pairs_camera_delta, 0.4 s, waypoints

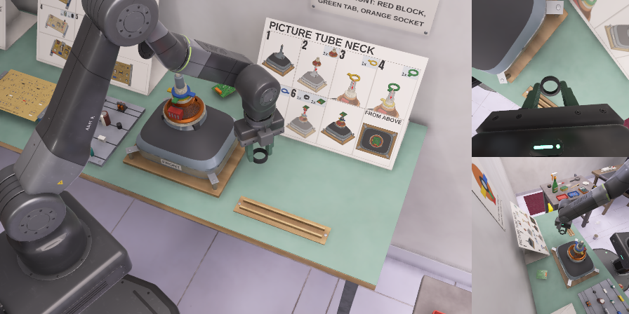R 59 -10 1323, 4 62 78, 92 -33 21, 40. Base. Camera 1878, -4 -62 -78

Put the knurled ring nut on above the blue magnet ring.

position x=-44 y=-80 z=-64 rotation rx=-1.7 ry=-26.5 rz=-33.0 grip=-10 | base forward=+0 left=+0 turn_left=+0.0
